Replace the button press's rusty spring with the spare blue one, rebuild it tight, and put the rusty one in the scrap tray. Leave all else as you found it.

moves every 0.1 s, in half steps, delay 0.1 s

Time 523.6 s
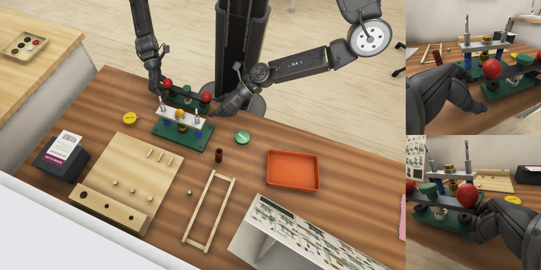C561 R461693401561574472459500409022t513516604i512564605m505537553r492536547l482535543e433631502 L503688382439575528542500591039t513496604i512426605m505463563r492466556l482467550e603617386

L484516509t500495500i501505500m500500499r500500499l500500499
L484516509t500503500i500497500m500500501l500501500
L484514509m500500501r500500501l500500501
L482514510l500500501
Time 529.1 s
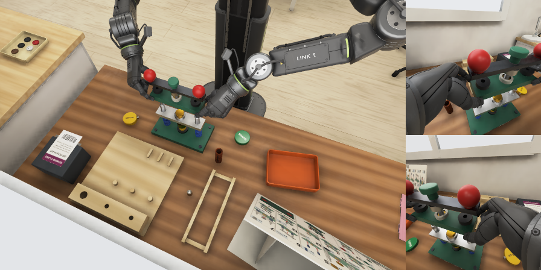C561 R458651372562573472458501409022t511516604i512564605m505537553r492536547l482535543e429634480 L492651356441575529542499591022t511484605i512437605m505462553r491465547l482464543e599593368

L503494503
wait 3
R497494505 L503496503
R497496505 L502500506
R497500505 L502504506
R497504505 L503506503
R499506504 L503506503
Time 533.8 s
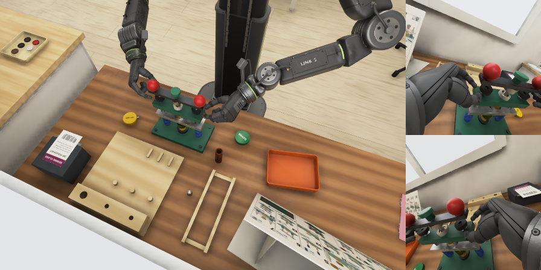C561 R455656375570545444438500422015t513519604i514558605m505536562r492534555l482533550e440638493 L496656357413546517519501598005t513474602i514449603m505464561r492466554l482467549e608616389

Li499495501
hold
Ri500502501
hold
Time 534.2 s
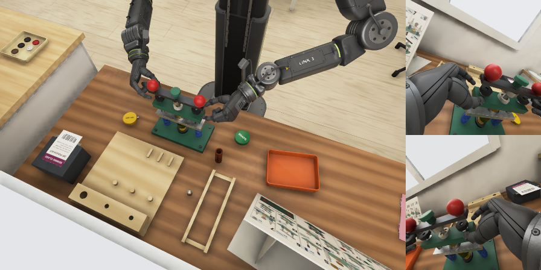C561 R455656375570541441435500424019t512517604i513562605m505536562r492534556l482533550e442639494 L496656357410541513515501599020t513483604i513438605m505463563r492466556l482467550e608619394

hold
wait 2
R509498481 L482498516
R517498459 L464498527
R526498453 L453500531
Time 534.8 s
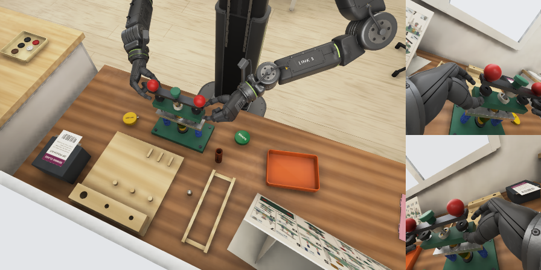C561 R455656375569541441435500424020t512517604i513562606m505536562r492534556l482533550e442639494 L495656357410541513515501599020t513483604i512438606m505463563r492466556l482467550e608620394

R530500462 L453500518
R538500493 L464500490
R536500525t502506500 L479500464i501506499
R509498552 L517498458i501506499
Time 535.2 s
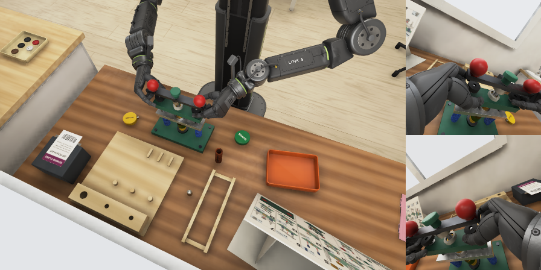C561 R460656368570540441435500424023t512513604i513562606m505536562r492534556l482533550e447642487 L488656360410541513514501599022t513483604i512434606m505463563r492466556l482467550e602623393

R485498555t501501500 L546496474i500501500
R469498515 L540496509500500500500
R474500474t500499500i500492499 L513498538t499493500
R494500452i500492499 L480500546
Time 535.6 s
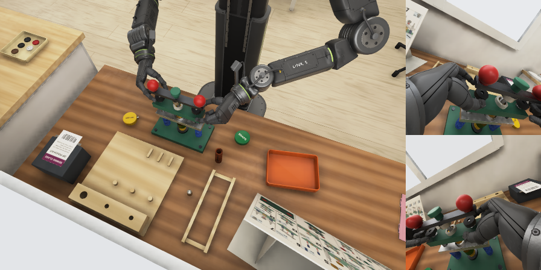C561 R459656375569541441435500424022t513517604i513567606m505536563r492534556l482533550e447640494 L492656356410541513515501599024t513487605i513438605m505463563r492466556l482467550e604621393

R515500458i500498499 L465502529t500499500
R531498491 L467500495
R533498526t500504500i500501500 L482498466i501505500
R506498550 L517498459i501505500e506482479
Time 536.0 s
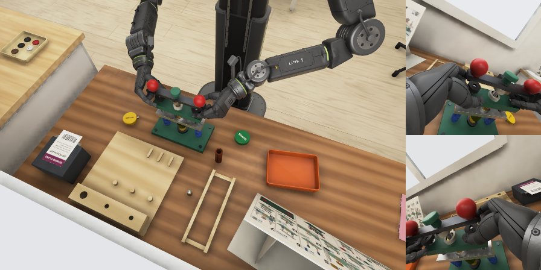C561 R460656368570540441435500424022t513514605i513561605m505536562r492534556l482533550e448642487 L488656360410541513515500599022t513483605i512435606m505463563r492466556l482467550e602624394

R484498553t500501500 L546496472i500501500e530474495
R471498515 L540498509e530486510
R476498474 L511498538t499493500
R495500454i500493500 L478500546
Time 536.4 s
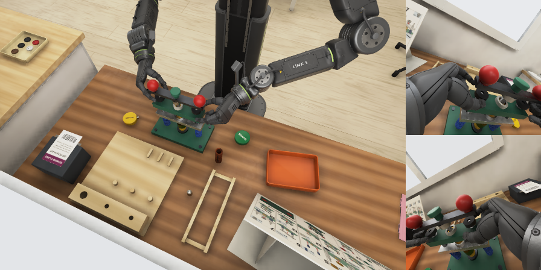C561 R459656375569541441435500424022t513517605i512567605m505536563r492534556l482533550e447640494 L492656355410541513515500599024t513487605i513438606m505463563r492466556l482467550e604621393

R513500459i500498500 L463500530t500498500
R529500493 L467500495t500500499
R533498526i500501500 L482500466t500501500i501505500
R508498550t500503500 L517498459t500501500i501504500
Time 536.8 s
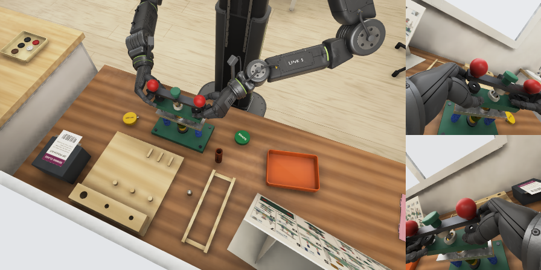C561 R460656368570540441435500424022t512514605i513561605m505536562r492534556l482533550e448642487 L488656360410541513515500599021t513483605i512435606m505463563r492466556l482467550e602624394

R484498553t500501500 L546496474i500501500
R470498511 L537498512
R476500468i500492499 L507498544t500493499e511504517
R498500444i500493499 L472500552e484518509
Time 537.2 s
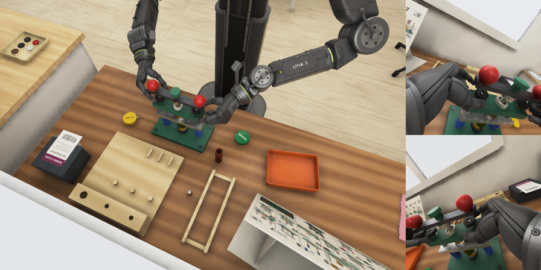C561 R459656375569541441435500424022t513517605i512567606m505536563r492534556l482533550e447640494 L492656356410541513515500599024t513487605i513438606m505463563r492466556l482467550e604622393

R519500451i500498500 L455500532t500499500
R537500491i500501501 L458500492
R541498532i500501500 L477500457i501507499
R514498563t501505500 L516496449i501505499m500499503
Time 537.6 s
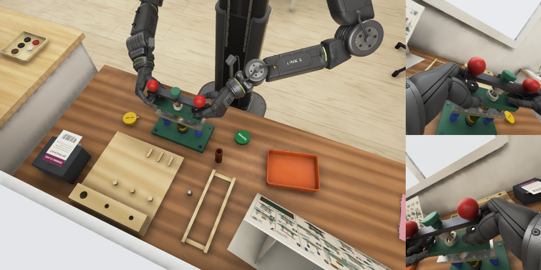C561 R460656367569541441435500424023t512513605i513562605m505537562r492534556l482533550e448642486 L487657360410541513514500599021t513483604i512435606m505464559r492466556l482467550e601624394

R488498566t500502500m500498500 L549496467i500501500m500500503
R470498519t500500499m500498500 L549498511m500500502
R471500467t500499500i500491500 L516498547t498491499i499499500e517502522
R494500439i501491500 L477500555t499492499e487516512
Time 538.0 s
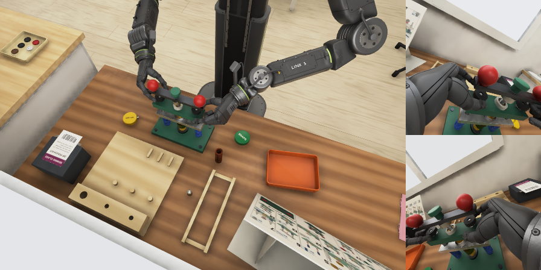C561 R460656375570540441435500424023t513517604i512569605m505537563r492534556l482533550e447640494 L491656355410541513515500599025t513489605i513439605m505464562r492466556l482467550e604622393

R516500447i500496500 L454500534t500498500
R535498490i500499500 L458500493i501503500
R541498532t500505500i500501500 L475498459t500501500i501507500
R516496562t500505500 L516496449m500499503
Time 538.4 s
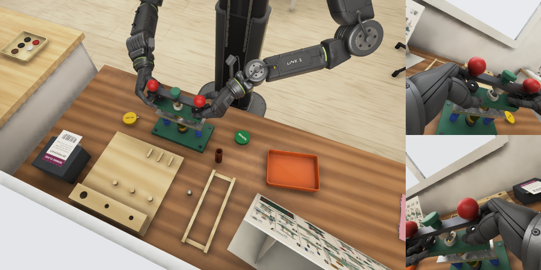C561 R460656367569541441435500424023t512513605i513561605m505537562r492534556l482533550e448642486 L487657360410541513514500599020t513483605i512435605m505464560r492466556l482467550e601624394

R489498568t500502500i500501500m500498500 L550496464i500501500
R470498519m500498499 L548498509m500499503
R471500467t500499500i500491499 L516498547t499492499i500499500m500500501e517504522
R494500439i500490499 L475500555t499492499e489518514
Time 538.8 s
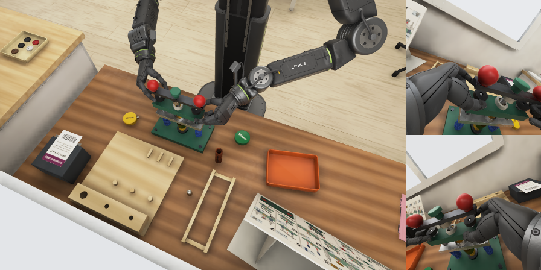C561 R460656375570541441435500424023t513517605i512569606m505537563r492534556l482533550e447640494 L491656355410541513515500599026t513489605i513439605m505463563r492466556l482467550e604622393

R516500447i500496500 L454500534t500498500
R535500490i500500501 L458500493m500500499
R539498534t501505499i500502500 L477500459i500507500
R512498567t501505499 L523496450t500501500i500505500
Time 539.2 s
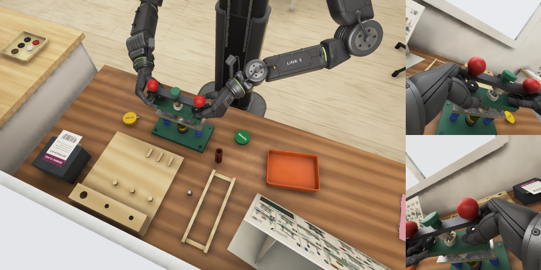C561 R460656367569541441435500424024t512513605i513561606m505537561r492534556l482533550e448642486 L487657360410541513514500599021t512483604i512435605m506464560r492466556l482467550e601625394

R483500578t500502500m500497499 L561496459i500501500m500499503
R470498559m500498500 L569498473i500499500m500500503
R477498536t500499500i500490499 L547498484t499491500
Ri501490499m500500501 Lt500492500m500500501
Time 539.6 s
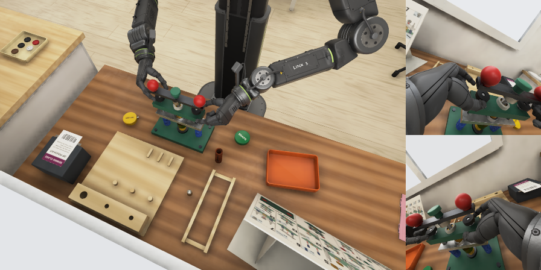C561 R459656377569541441435500424023t513517605i512569606m505536562r492534556l482533550e446639496 L493656354410541513515500599026t513489605i512439605m506464562r492466556l482467550e605621393

Ri500496500 Lt500498500
Ri500500501m500501500
hold
Ri500501500
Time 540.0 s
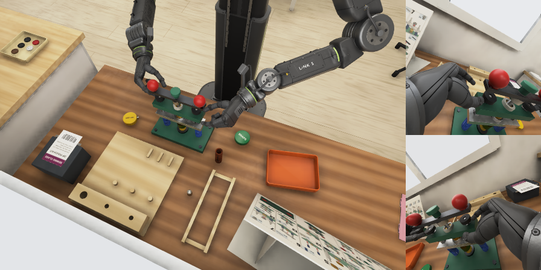C561 R458656379570541441435500424020t513516604i513561605m505536563r492534556l482533550e444638498 L495656352410541514515500599019t513483605i512438605m506464563r492466556l482467550e606621393

R501498498 L498498509
R497500463 L482502537e493510506
R495500428 L463504565
R508500421 L450502563
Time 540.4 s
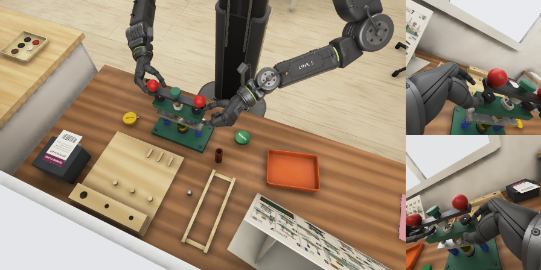C561 R458656377569541441435500424021t513516604i513562605m505537562r492534556l482533550e444639496 L494656354410541513515500599020t513483605i512438605m506464562r492466556l482467550e606621394

R525498443 L449500538
R543498491t500503500 L458498494
R548498536t501507500 L477500459i501506500
R520498567t500505500 L516498449i501505500
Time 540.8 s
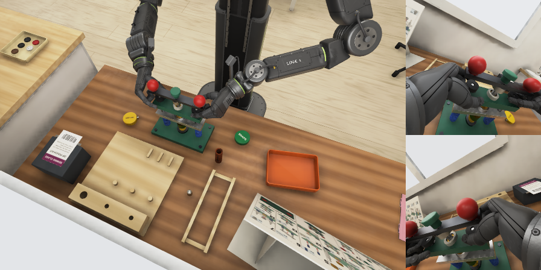C561 R460656367569541441435500424024t512513604i513562605m505538562r492534556l482533550e448642486 L487657360410541513514500599021t513483605i512435606m506464560r492466556l482467550e601625395

R491500569t500501500m500497500 L551498466i500501500m499499504
R467498516m500497500 L547498509e535484513
R468500462i500488499m500499500 L516498547t499492499e518502520
R489500434i500488499e485508434 L477500555t499492499
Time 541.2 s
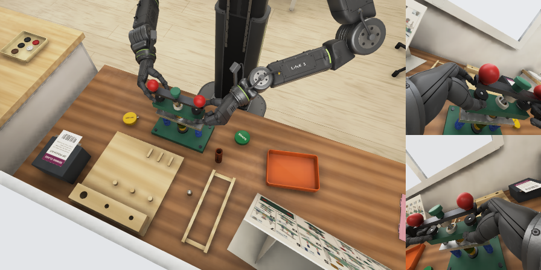C561 R460656376569541441435500424024t513517604i512571606m505537563r492534556l482533550e447640494 L491657355410541513515500599025t513489605i513438606m505464563r492466556l482467550e604623394

R515500445 L456500534t500498500
R538498493i500500501 L458500492
R547498538t500506500 L475500459t500501500i501507499
R520498569t500505500i500502500 L516496449i501505499m500499503
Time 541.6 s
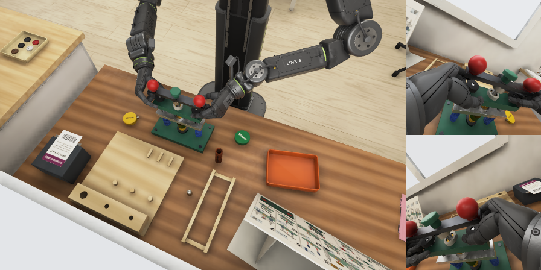C561 R460656367569541441435500424023t512513605i513560605m505537562r492534556l482533550e447642486 L487657360410541513514500599021t513483604i512435606m505464559r492466556l482467550e601625395

R493500569t500501500m500497499 L551496466i500501500
R469500515m500498500 L548496509i500499500
R468500462i500487499m500499500 L518498547t499492499e517504522
R490500436i501488499 L477500555t500492499e489518514
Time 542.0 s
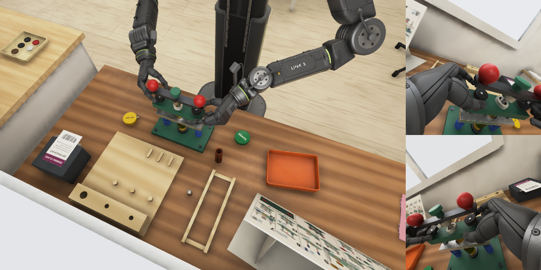C561 R460656376569540441435500424024t513517605i512571606m505537563r492534556l482533550e446640494 L491657355410541513515500599026t513489605i513438605m505463562r492466556l482467550e604623394

R513500446 L454500534t500498500
R538498493i500500501 L458500492i500504500
R547498538t500506500i500502501 L477500459i500507500
R520496569 L516498449t500501500i500505500m500499503
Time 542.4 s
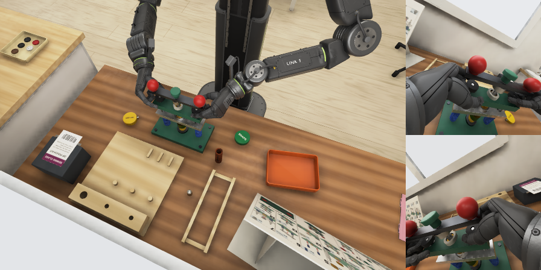C561 R460657367569541441435500424023t512513605i513560605m505537562r492534556l482533550e446642486 L487657360410541513514500599021t513483604i513435605m505464559r492466556l482467550e601626395

R491498569t500501500m500497498 L551496466i500501500m500500503
R469500515m500498499 L548498509m500500503
R466500462i500487499 L516498547t499492499i500499500m500500501e517502522
R490500436i500487499 L475500555t499492500
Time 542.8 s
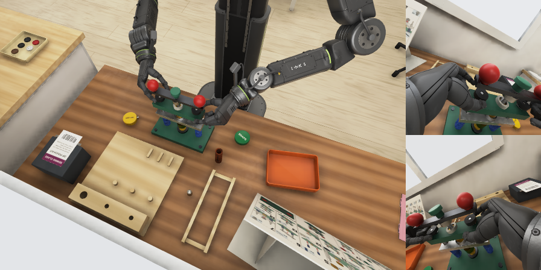C561 R460656376569541441435500424024t513517605i513571606m505537562r492534556l482533550e446640494 L491657355410541513515500599025t513489605i513439605m505464562r492466556l482467550e604623394

R513500446i500494499 L454500534t500498500
R538500493i499500500 L458500492
R547498538t501506499i500502500 L477498457t500501500i501508500
R520498569i500502500 L516496449m500499503
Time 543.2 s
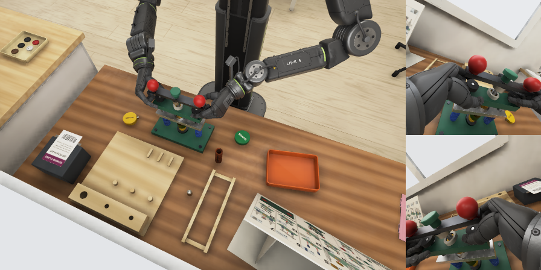C561 R460657367569541441435500424023t512513605i513560605m505537562r492534556l482533550e446642486 L487657360410541513514500599021t513483604i512435605m505464559r492466556l482467550e601626395

R491498569t500501500i500501500m500497499 L551496466i500501500
R467500516m500498500 L548498509m500500503
R466500462i500487499 L516498547t499492499i500499500m500500501e517504522
R490500436i501488499m500500501 L475500555t499492499
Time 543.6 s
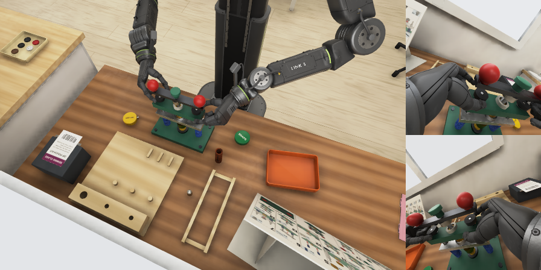C561 R460656376569541441435500424024t513517604i512571606m505536562r492534556l482533550e445640494 L491657355410541513515500599025t513489605i513439605m505464562r492466556l482467550e604623394

R513500446 L456500534t500498500
R538498493i500500501 L458500492i500504500
R547498538t501506500i500502501 L477500457i500507499
R520498569t501505499 L516496449t500501500
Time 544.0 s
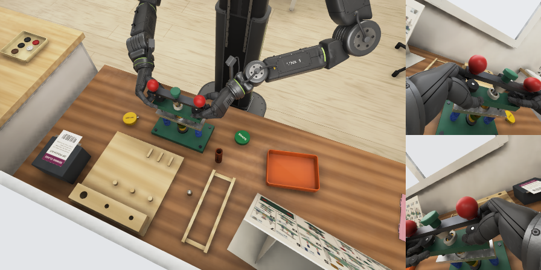C561 R460657367569541441435500424023t512513605i513560605m505537562r492534556l482533550e446642486 L487658360410541513514500599021t513483604i513435606m505464559r492466556l482467550e601626396

R491500569t500501500m500497498 L551496466i500501500m500499503
R467500516m500498499 L549498511i500499501m500499502
R468500462i499487499 L516498547t499491499m500500501e517504522
R490500436i500487499 L475500555t499492500e487518514
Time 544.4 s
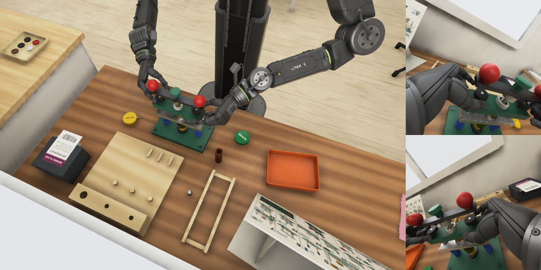C561 R460657376569541441435500424024t513517605i513571606m505537562r492534556l482533550e445640494 L491657355410541513515500599026t513489605i513438605m505463562r492466556l482467550e604623395

R513500446i500494499 L454500534t500498500
R538498493i500500499 L458500492i500504499
R545498539t501505499i500502500 L477500459t500501500i501507499
R514498569t501505499i500503500m500500501 L520496448i500505499m500499503
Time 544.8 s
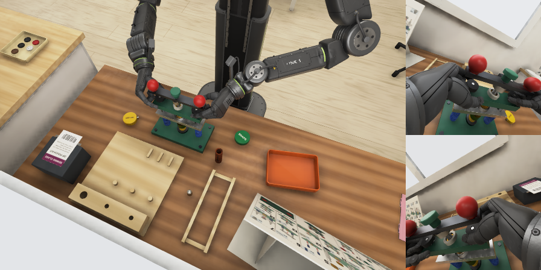C561 R460657367569541441435500424023t512513605i513559605m505537561r492534556l482533550e446642486 L487658360410541513514500599020t513483604i512435606m505464560r492466556l482467550e601626396

R483498576t500502500m500497501 L561496459i500501500
R466498556t500500501i500496500m500498500 L569496473i500499500m500499502
R475498535t500499500i500488500m500499500 L549498483t499491499
Ri500489500 Lt500491499
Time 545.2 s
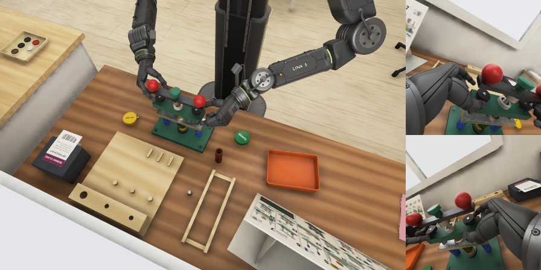C561 R459657377569541441435500424023t513517605i513570605m505537563r492534556l482533550e444639496 L493657354410541513515500599026t513490605i513438605m505463562r492466556l482467550e604623394

Ri500495500 Lt500498500
R499500502i499500500m500501500
Ri500502500 L501498502
hold
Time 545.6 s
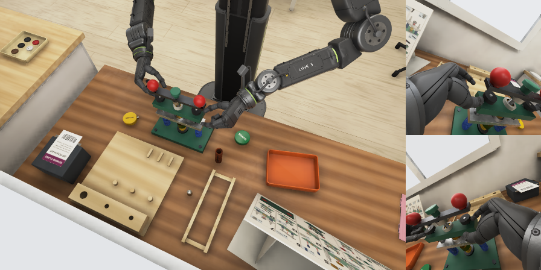C561 R458657379569541441435500424019t513517604i513560606m505536562r492534556l482533550e443638498 L495657352410541514515500599020t513483604i513438605m505463563r492466556l482467550e606622395

hold
L501498502
L501498502
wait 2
R497500463 L484498536e493510506
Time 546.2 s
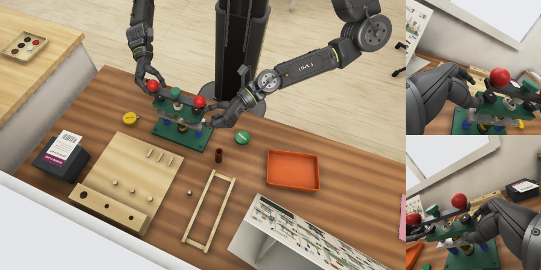C561 R458657379569541441435500424020t513517604i513562606m505537562r492534556l482533550e443638498 L495657352410541514515500599020t513483605i513438605m505463563r492466556l482467550e606622395

R495500426 L464498567e484522517
R507498417 L449500567e473528514
R522498441 L447500541
R543498491 L458500494
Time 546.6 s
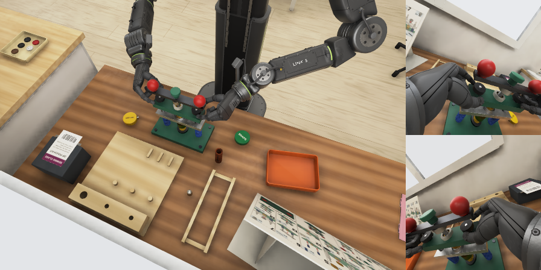C561 R458657370570540441435500424023t512514604i513562605m505537562r492534556l482533550e443640489 L491657360410541513515500599021t513483605i512435605m505463563r492466556l482467550e604624396

R548498536t501507500 L477500459i501507500
R520498567t500505500 L516498449m500500502
R491500569t500501500m500497500 L551496466i500501500
R467498516m500498500 L553496509m500500502
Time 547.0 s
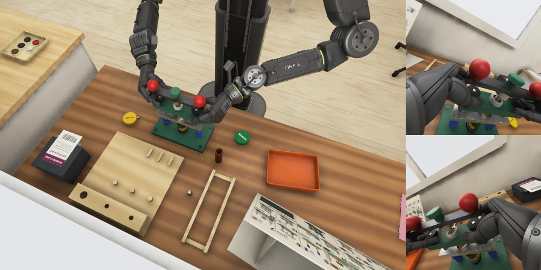C561 R462657372570540441435500424022t513517604i513565606m505539563r492534556l482533550e448641491 L486657356410541514515500599022t513485605i513439605m505463561r492466556l482467550e600625394

R466500462i500488499m500499500 L528498546t499492499m500500501e527500527
R490500436i500487499 L495500554t500492499e504512520
R513500446i500494499 L475502536t500498500
R538498493i500499500 L468500520
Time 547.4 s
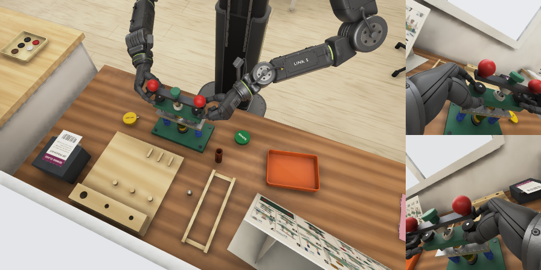C561 R459657370570540441435500424022t513515604i513561605m505537563r492534556l482533550e443640489 L492657360410541513515501599021t513483604i512436605m505464563r492466556l482467550e605624397

R546498536t500505500i500502500 L465500510t500501500i501507500
R520498569t500504500 L474498483t500501500i501510500
R492498571t500501500m500498500 L491496457i501510500
R468498518i500497500m500498500 L509496452i501507499
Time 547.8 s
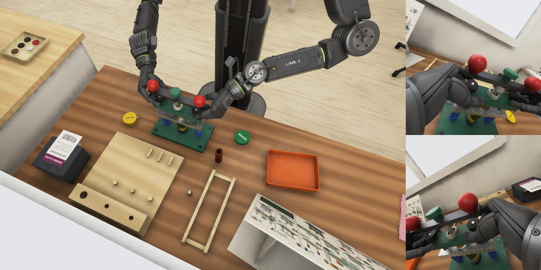C561 R462657372570540441435500424022t513517605i513565605m505538563r492534556l482533550e448642491 L487658361410541513514500599021t513483604i512435606m506464560r492466556l482467550e602626397

R461500461i500486500e456492457 L522498462i500501500
R485500436i501485499 L532498476i500498500
R515500445i500494499 L539500484t499492499
R543498491i499500500 L528500519t499489499i500498500
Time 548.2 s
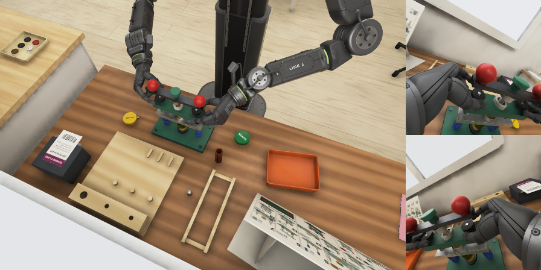C561 R458657370570540441435500424022t512514605i513561605m505536563r492534556l482533550e442640489 L489657355410541514515500599027t514491605i513440605m505464563r492466556l482467550e602624394

R552500535t500507500i499502501 L512500553t498488499e517508528
R520500567 L490500559t499489499
R491498569t500501500i500501500m500498502 L480498544t500497500
R467498516m500499500 L476496526t501502500i500502500
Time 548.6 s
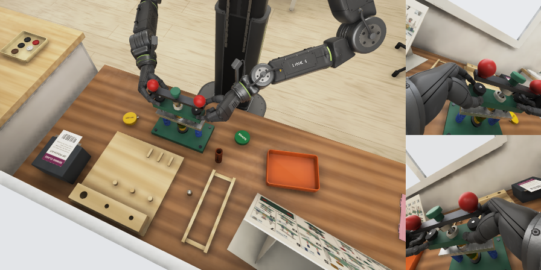C561 R462657372570540441435500424022t513517605i512565606m505538562r492534556l482533550e447641491 L491658359410541513515500599018t512481604i513436605m505464563r492466556l482467550e605624397

R464500463i501487499 L469498513
R484500440i502486499 L470498484t500503500i501510500
R510498449i501494499 L482500453i502513499
R538498493i500499500 L506500448i502512499
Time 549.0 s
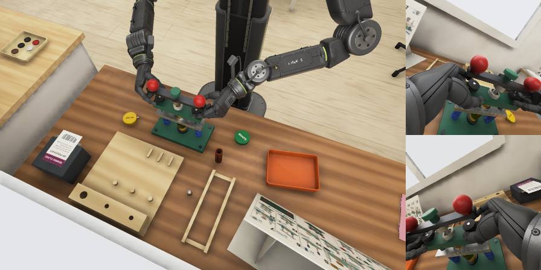C561 R459657370570540441435500424022t512515605i513562605m505536562r492534556l482533550e442640489 L488657361410541513514500599022t513482604i512432606m505464563r492466556l482467550e602626397

R548498536t500505499i499502500 L524498462i500502500
R520500567t500504500 L543498477i500497500
R489500570t500501500m500499500 L556498483t499493500
R462498520i500495500m500499500 L550498485t498490499i500497500
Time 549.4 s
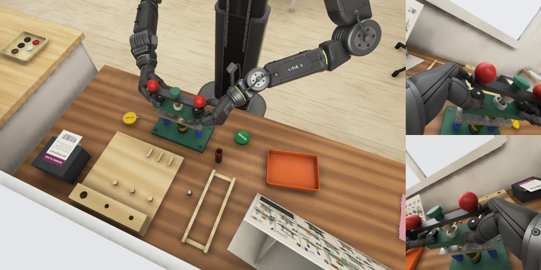C561 R462657372570540441435500424023t513517604i512567605m505537562r492534556l482533550e447641491 L489657355410541514515500599027t514492605i513441605m505464563r492466556l482467550e602624394

R457500469i501486500 L529498491t498488499
R474500447i501487500 Lt499496500
R493500456i501495500 Lt500501500
R512498471i500500499
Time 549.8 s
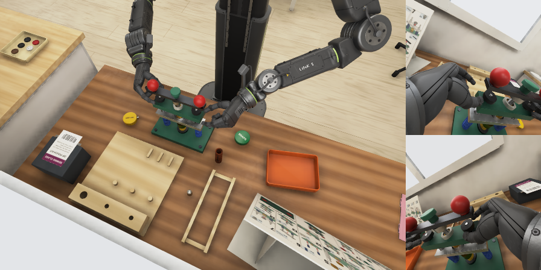C561 R457657371570540441435500424021t512515605i513561605m505536562r492534556l482533550e441639490 L495657353410541513515500599018t512481604i513438605m505464563r492466556l482467550e606622395

R523498481i500502500
R534498509t501510499
R537500539t501511499
R522500552
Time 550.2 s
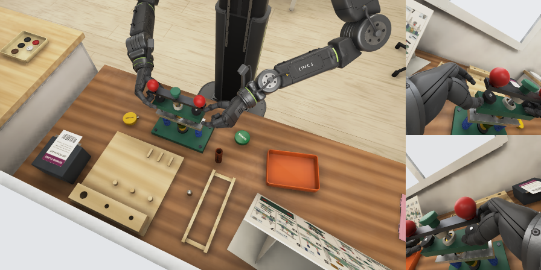C561 R460657368570540441435500424023t512513605i513562605m505536562r492534556l482533550e444641486 L495657353410541513515500599020t512484604i513438605m505464563r492466556l482467550e606622395

R505500551t500501500
R482498545t500498501
R467498545t500497500i500492499
R471498538t500498500i500486499
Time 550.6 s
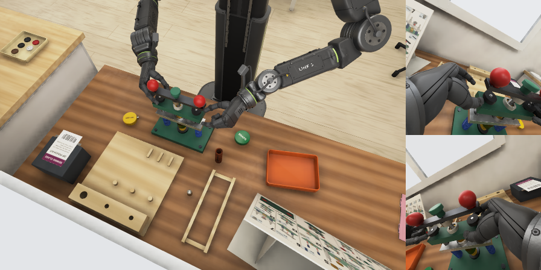C561 R462657374569541441435500424023t513519604i513573606m505537562r492534556l482533550e445640494 L496657352410541513515500599020t512484604i513438605m505464563r492466556l482467550e606622395

Ri500486499
hold
Ri499500500
Ri500503500
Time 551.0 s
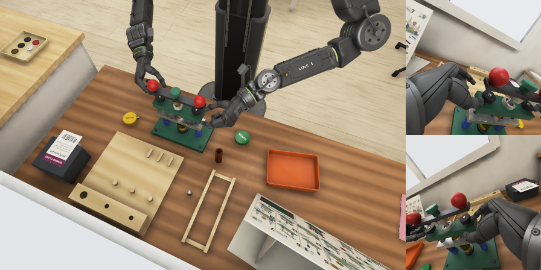C561 R458657379570540441435500424018t513517604i513559605m505536562r492534556l482533550e442638498 L495657353410541513515500599020t512484604i513438605m505464563r492466556l482467550e606622395

hold
hold
hold
R499500502
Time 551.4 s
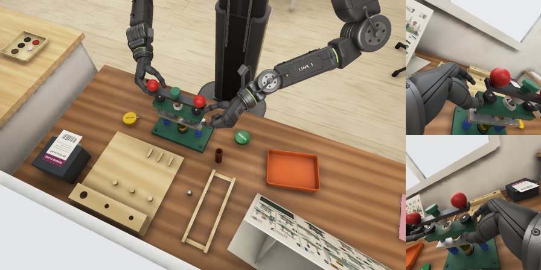C561 R458657379570541441435500424020t513517604i513562605m505536562r492534556l482533550e441638498 L495657353410541514515500599020t512484604i513438605m505464563r492466556l482467550e606622395

R499500502
hold
hold
R495496489504490505500t500497500i500503500 L500498513501490496500t500503500i499497500e500500500
R489494476508482512500 L499496525499482490500
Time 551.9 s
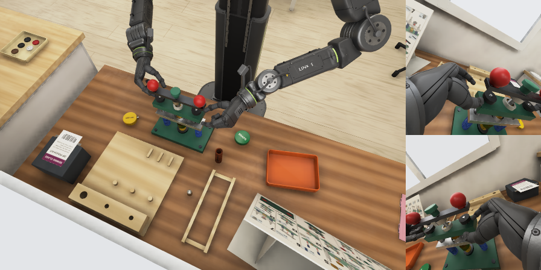C561 R458657379570541441435500424020t513517604i513562605m505536562r492534556l482533550e441637498 L495657353410541514515500599020t512484604i513438605m505464563r492466556l482467550e606622395

R488492466511472517500 L498496536500474485500
R494494464513470521500 L495494539501468483500
R507494469512470519500 L487494533501466481500
R520494477511476517500 L480494523501466481500
